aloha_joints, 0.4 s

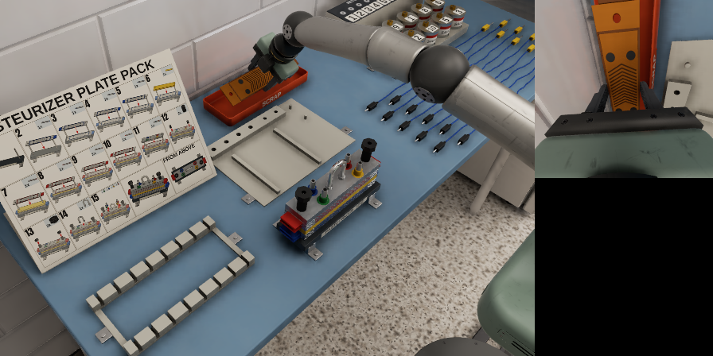R joints -16 68 -33 47 39 41 77, 864 56 938, 52 1 -85, -85 -1 -52, 57. Torso joints 548. Base. Camera 95 825 1724, 47 -50 -73, -70 -71 4
[-0.285, 1.191, -0.569, 0.813, 0.682, 0.710, 1.343, 0.52, 0.548, 0.000, 0.000, 0.000]

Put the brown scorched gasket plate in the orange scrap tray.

[-0.245, 1.304, -0.577, 0.646, 0.675, 0.743, 1.400, 0.43, 0.548, 0.000, 0.000, 0.000]
